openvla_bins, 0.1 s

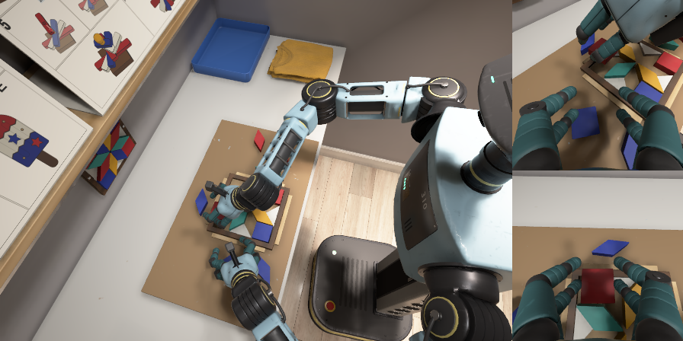R -115 106 871, -56 26 79, 27 -84 47, 43, tips 19 -30 131, 19 30 131, -19 31 131, -19 -31 131. L -63 214 807, -27 -23 94, 91 -37 17, 56, tips 19 36 131, 19 -36 131, -19 -36 131, -19 36 131. Base. Camera 1743, -4 -50 -87

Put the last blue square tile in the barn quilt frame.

128 130 129 128 128 129 100 128 128 128 128 128 128 128 127 128 128 129 128 125 132 130 128 124 122 129 128 128 128 128 128 128 128 128 128 128 128 128 128 128 128
